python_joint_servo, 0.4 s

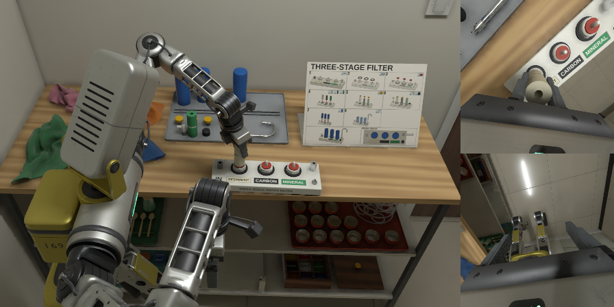R joints 132 44 -94 117 -52 98 -105, 309 -144 1112, 0 0 -100, 0 -100 0, 110. L joints -12 118 10 125 -84 67 76, 374 358 966, 21 13 -97, 55 -84 0, 34. Torso joints 365. Base. Camera 343 -675 1938, 0 72 -69, 100 1 1
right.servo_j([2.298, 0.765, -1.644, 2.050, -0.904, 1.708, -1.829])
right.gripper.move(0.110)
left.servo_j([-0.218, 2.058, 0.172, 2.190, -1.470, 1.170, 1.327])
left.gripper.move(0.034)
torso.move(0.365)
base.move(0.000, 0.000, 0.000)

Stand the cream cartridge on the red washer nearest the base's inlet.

left.servo_j([-0.226, 2.057, 0.169, 2.193, -1.481, 1.162, 1.334])
left.gripper.move(0.047)
